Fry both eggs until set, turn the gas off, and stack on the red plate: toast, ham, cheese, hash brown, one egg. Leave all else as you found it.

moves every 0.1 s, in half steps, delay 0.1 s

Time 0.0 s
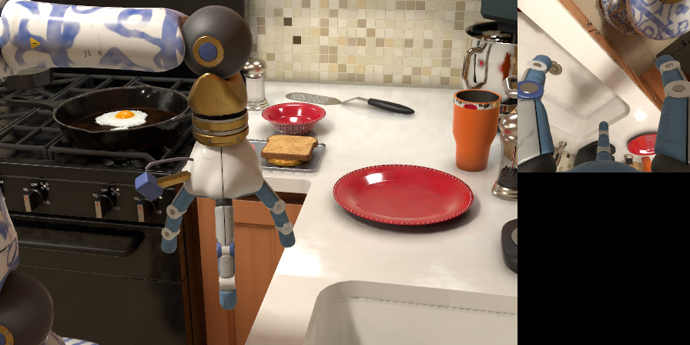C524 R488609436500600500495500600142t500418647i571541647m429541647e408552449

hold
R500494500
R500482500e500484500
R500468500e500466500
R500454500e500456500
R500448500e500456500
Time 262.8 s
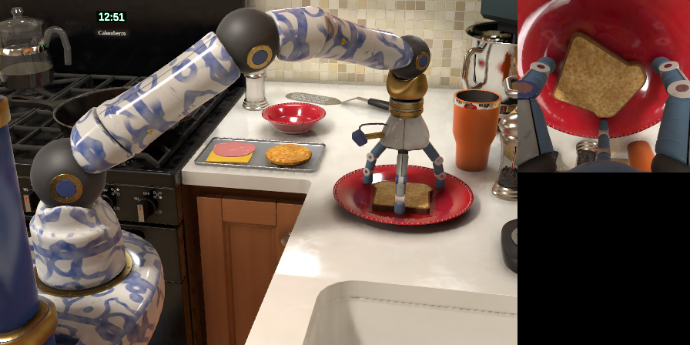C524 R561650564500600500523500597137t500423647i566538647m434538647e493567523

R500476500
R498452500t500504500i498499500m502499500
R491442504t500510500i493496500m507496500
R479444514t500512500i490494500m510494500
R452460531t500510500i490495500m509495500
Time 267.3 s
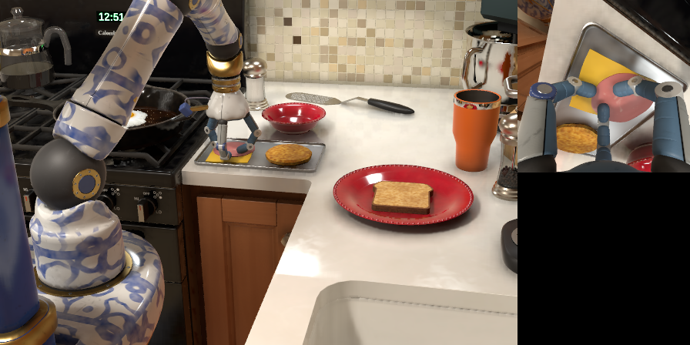C524 R479654621500600501524499597026t500481632i519511632m481511632e463552551

Rt500503500i496498500
Rt500503500i500500501
Rt500503500
Rt500504500i502501501
hold
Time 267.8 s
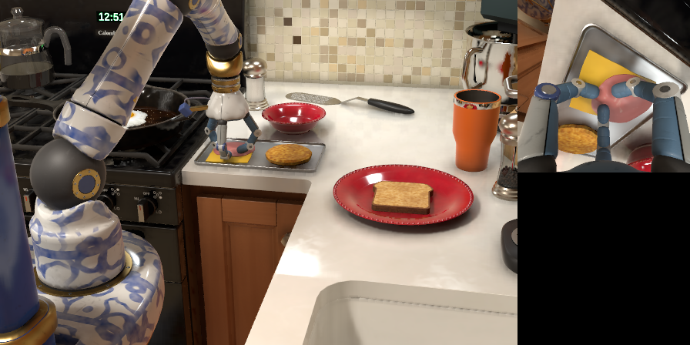C524 R478654621500600500524500597023t500485633i517510632m479511631e463552551

Rt500504500m499501501
Rt500504500
Rt500504500
Rt500504500
Rt500505500
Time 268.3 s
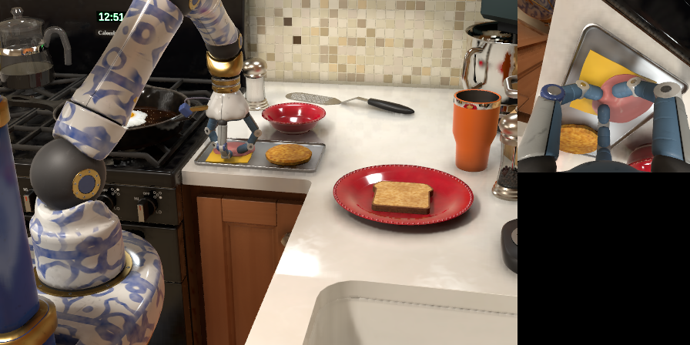C524 R478654621500600500524500597020t500490633i518511632m480512631e463552551

Rt500505499
Rt500503499
Rt500502498i498498500m502498500
Rt500502498i497497499m503498499
hold
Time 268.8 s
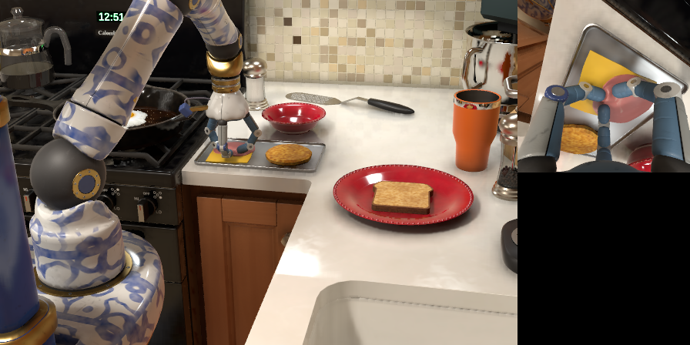C524 R478654621500600500524500597017t500494632i517510632m480512631e463552551

Ri497498499
Rm502499500
hold
hold
R500496500
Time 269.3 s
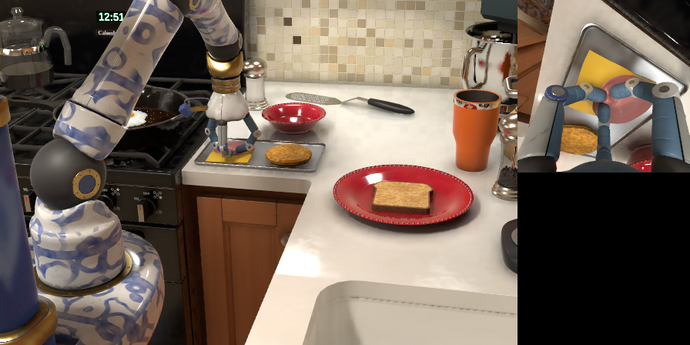C524 R478655621500600500524500597014t500495632i516509631m482511631e463552551

R500488500
R500482500t500502499m501499500
R500480498m501499500
R500472500i499499500
R500460500m501499500
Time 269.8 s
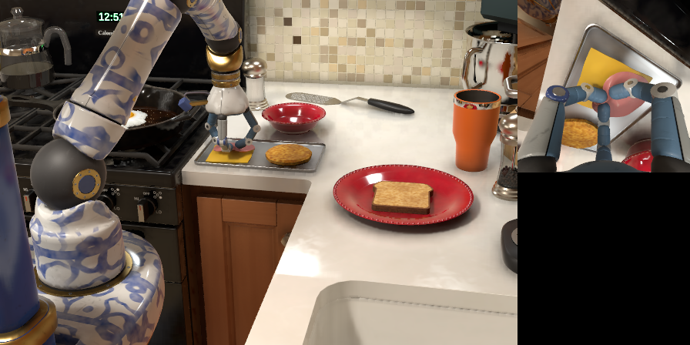C524 R478651621500600500524500597011t500496631i514508630m483510631e462551550

R500442500t500501500i499499500m501499500
R500430500i499499500
R500436498t500500502i500500502m500500502
R500450500t500499502i498499502m502499502
R500472500m503499502
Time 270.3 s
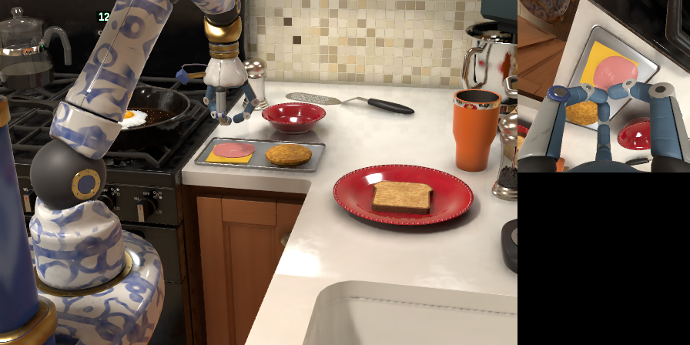C524 R478635621500600500524500597009t500497632i514507631m484509632e459547546

Ri496498500m504498500
Ri496498500m504497500
Ri496498500m505497500
Ri496498500
Rt500496500i498499500m504498500
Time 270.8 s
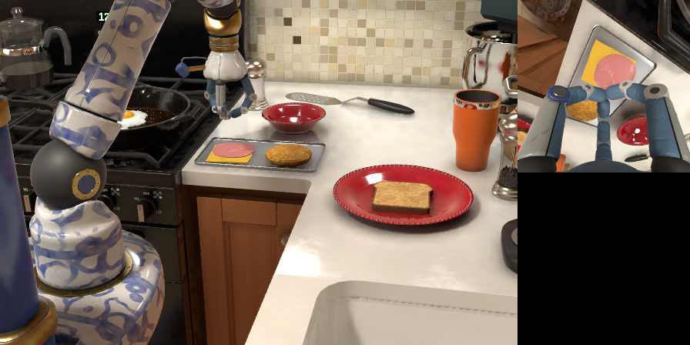C524 R478633621500600500524500597002t500496633i510505633m489506633e458546546

R500506500t500490500i503502500m498501500
R500518498t500485499i508505499m492505499
R500524498t500483501i512507499m488507499
R501524498m490506500
R501524498t500494500
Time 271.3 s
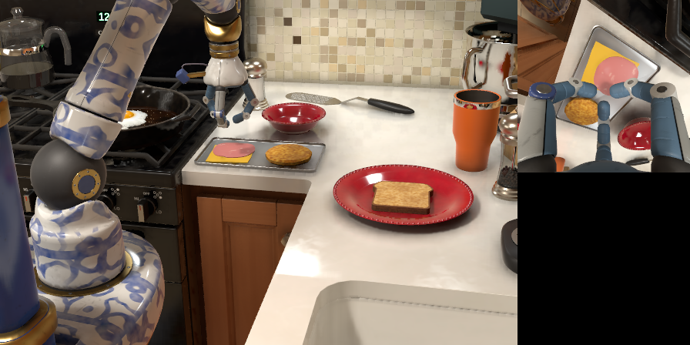C524 R478637621500600500523500597025t500479633i517510632m483510632e459546546

R501526498
R500526498t500500499
R500524498
R501524498
R501524498
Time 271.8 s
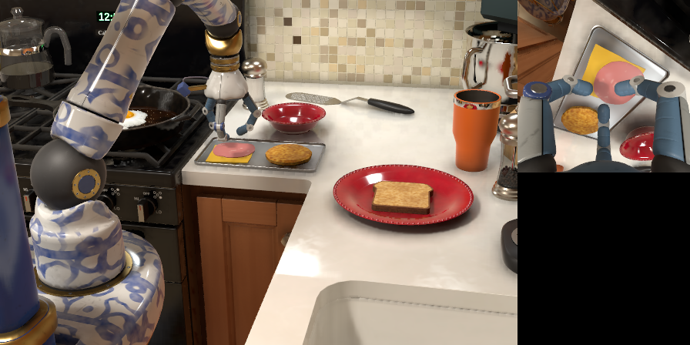C524 R478644620500600500524500597033t500475633i521512632m479512633e460548548

R500524500
R500524500
R500526498
R500526498
R500524500
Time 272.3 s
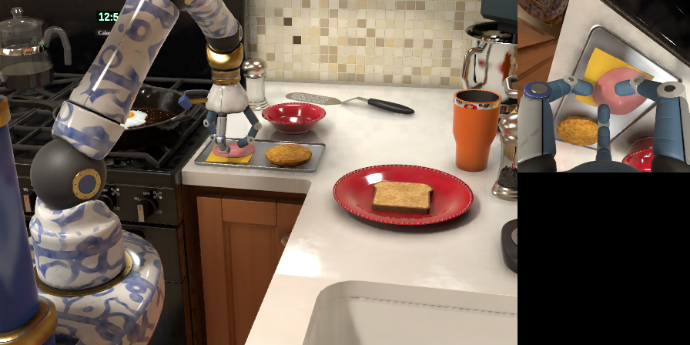C524 R479651620500600500524500597033t500475633i521512632m479512633e461550550

R500522500
R500516500
hold
Ri500500501
R500504500
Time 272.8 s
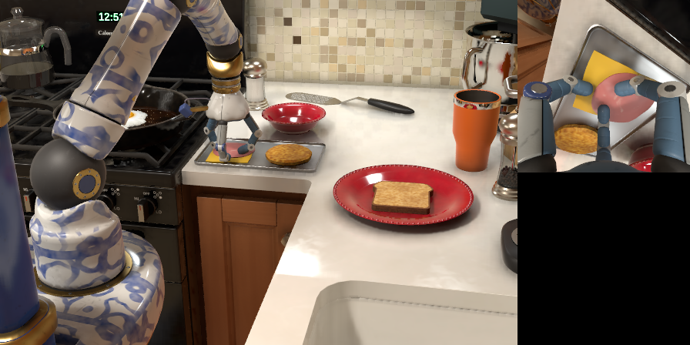C524 R479654620500600500524500597033t500475633i521512632m479512632e462551551

Rt500501500m500500501
Rt500505500i496498501m504498501
hold
Rt500504500
Rt500503500i496498500m504498500
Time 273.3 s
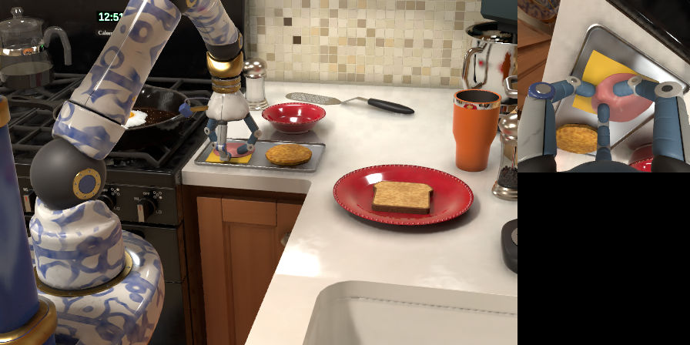C524 R479654620500600500524500597027t500480633i519511632m481511632e462551551

Rt500503500i496498500m504498500
Rt500503500i496498500m504498500
Rt500504500i496498500m504498500
Rt500504500i496498500m504498500
Rt500504500i496498501
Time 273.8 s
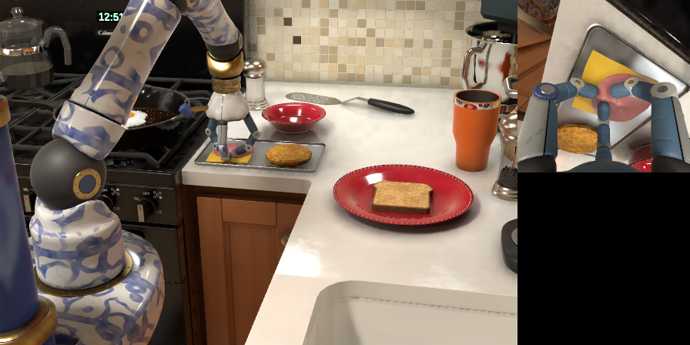C524 R479654620500600500524500597017t500485633i515508632m485509632e462551551

Rt500504500i496498501m500500501
Rt500504500i496498501
Rt500505500i500501500m499501500
Rt500505500
Rt500505499i501500500
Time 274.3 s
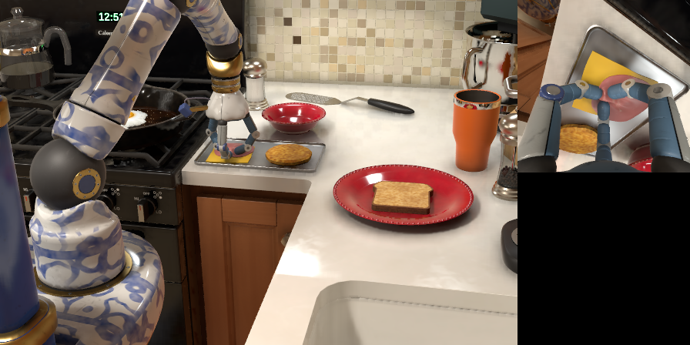C524 R478654620500600500524500597012t500490633i513508632m484509632e462551551

Rt500506499
Rt500506499
Rt500506500
Rt500504499
Rt500503498i497498499m503498499
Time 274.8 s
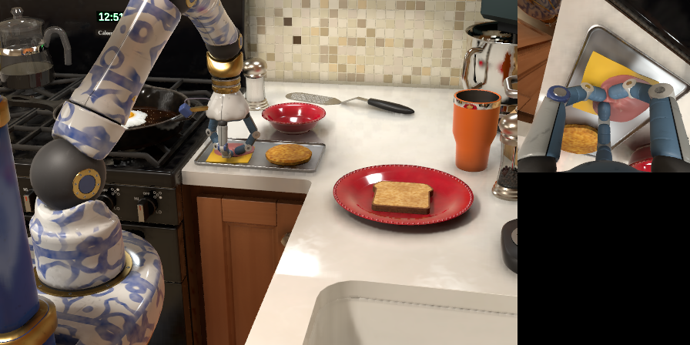C524 R479654620500600500524500597009t500496634i513508632m485510632e462551551

Rt500503497i496497498m504497498
hold
hold
R500496500
R500488500
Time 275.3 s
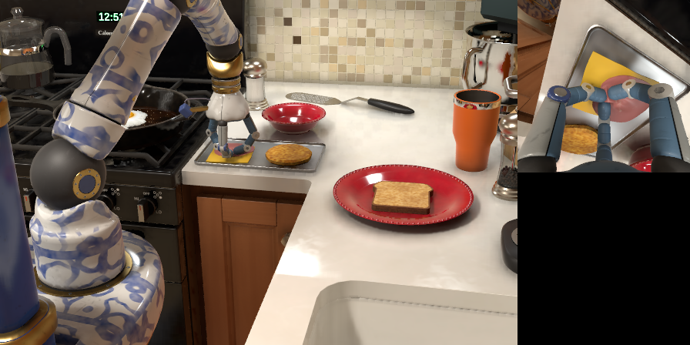C524 R479654620500600500524500597007t500496633i512508632m487509631e462551551

R500484500
R500480500
R500468500
R500456500
R500444498
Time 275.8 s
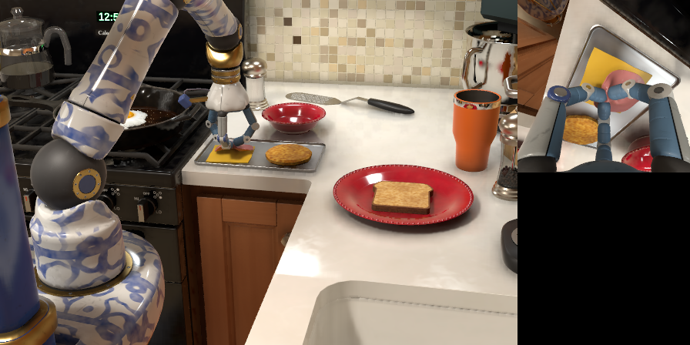C524 R479648620500600500524500597006t500496633i512508632m487508631e461549549

R500436500
R500438500500502500500
R500450500
R500472500
R500492500
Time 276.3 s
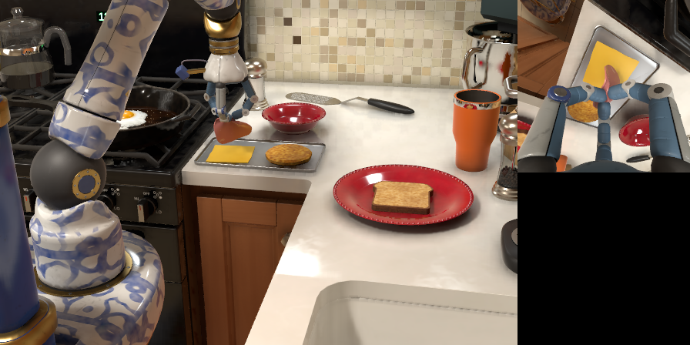C524 R479633620500600500524500597006t500497633i512508632m487508631e457545545

hold
hold
hold
hold
hold
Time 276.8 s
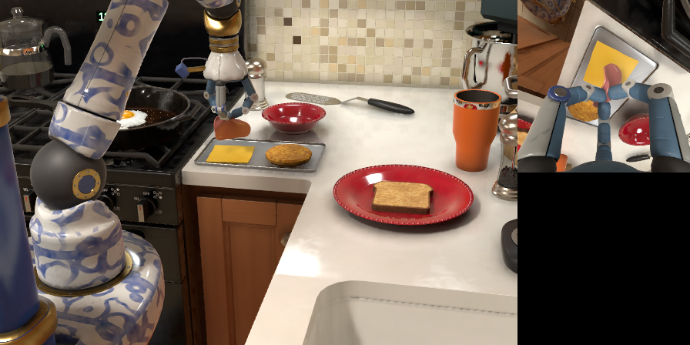C524 R479633620500600500524500597006t500497633i512508632m487508631e457545545

hold
hold
hold
hold
hold
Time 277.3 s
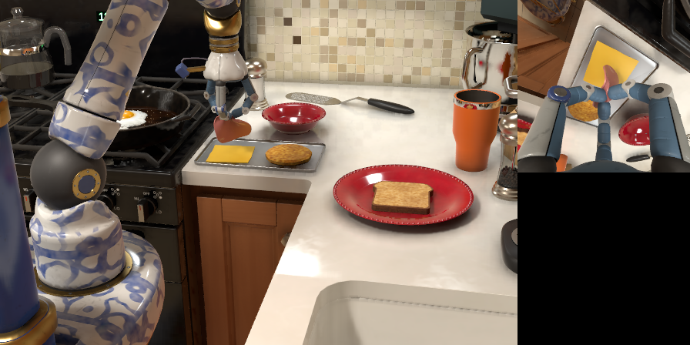C524 R479633620500600500524500597006t500497633i512508632m487508631e457545545

hold
hold
hold
hold
hold
